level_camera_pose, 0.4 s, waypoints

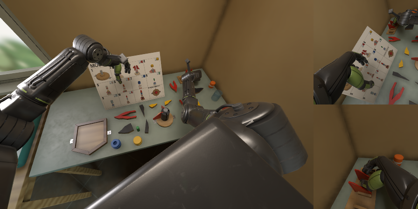R 279 627 704, -8 70 71, 98 -7 18, 22, tips 15 28 124, 24 65 125, 7 65 125, -10 40 66, -21 39 59. L -164 400 436, 0 100 -1, -30 0 -95, 62, tips 15 -8 125, 24 -85 126, 7 -85 126, -10 -40 66, -22 -39 60. Base. Camera 674, 0 83 55, 100 0 0
R570657426492570571598493518022t500500500i500500500m500500500r500500500l500500500 L459600359500600499470500405062t500500500i500500500m500500500r500500500l500500500 B500500500

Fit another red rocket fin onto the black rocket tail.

R570657426492570571598493518020t500502500i500498500m500497500 Lm500499500l501500499
